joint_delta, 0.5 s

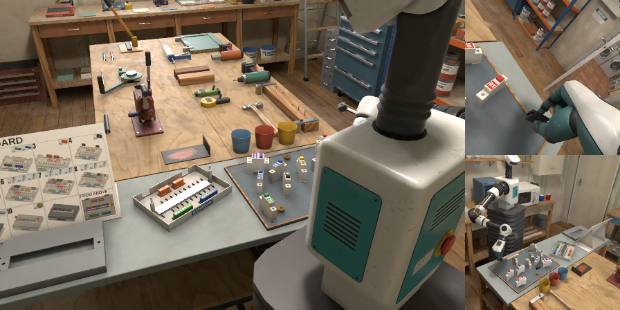R joints -12 63 102 24 -88 98, 345 -600 124, 0 0 -100, 10 -99 0, 1, tips 15 35 124, 17 59 126, 6 45 63, -10 42 56, -22 41 51. Torso joints 454. Base. Camera -229 454 812, 66 -53 -53, -62 -78 -1

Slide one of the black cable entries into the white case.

R508491504491488494499t502515495i502485495m500500500r500501500l500500500 B512524552
